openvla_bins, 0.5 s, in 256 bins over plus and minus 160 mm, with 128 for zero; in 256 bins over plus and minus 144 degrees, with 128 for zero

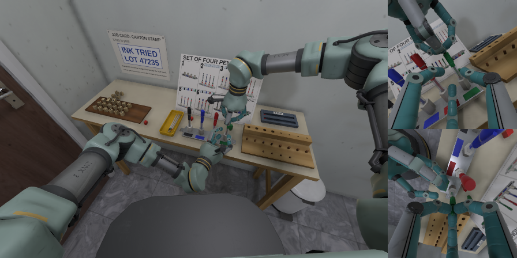R 151 -33 645, 0 66 75, 45 -67 59, 6, tips 0 -10 132, 10 6 132, -10 6 132. L 123 25 658, 53 -64 56, 85 39 -35, 36, tips 0 26 147, 22 -13 147, -22 -13 146. Base. Camera 594, 0 -66 -75

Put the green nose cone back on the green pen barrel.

128 125 125 128 152 155 0 128 129 127 127 128 128 129 126 127 128 128 128 128 128 128 64 128 128 128 128 128 128 128 128 128 128 128 128
